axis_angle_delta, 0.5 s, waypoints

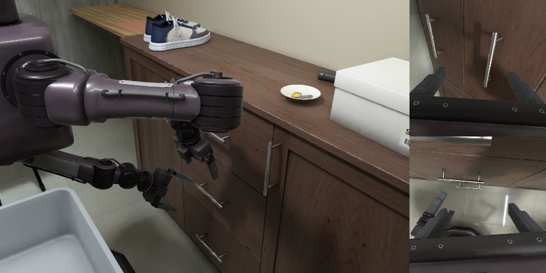R 473 -114 648, 34 6 -94, 17 -98 0, 105. L 460 -4 482, 80 -21 -56, 58 0 82, 110. Base. Camera -35 -880 1256, 49 72 -48, 82 -57 0

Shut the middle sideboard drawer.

done
